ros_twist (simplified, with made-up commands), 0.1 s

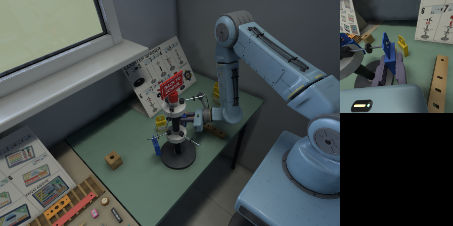R 543 13 126, 84 51 -18, 52 -86 0, 18. Base. Camera 126 475 738, 54 -49 -69, -73 -68 -8

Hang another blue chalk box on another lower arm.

twist: {linear: {x: -0.025, y: 0.042, z: -0.009}, angular: {x: 0.00, y: 0.00, z: 0.00}}
gripper: {position: 0.000}
cmd_vel: {linear: {x: 0.000, y: 0.000}, angular: {z: 0.00}}
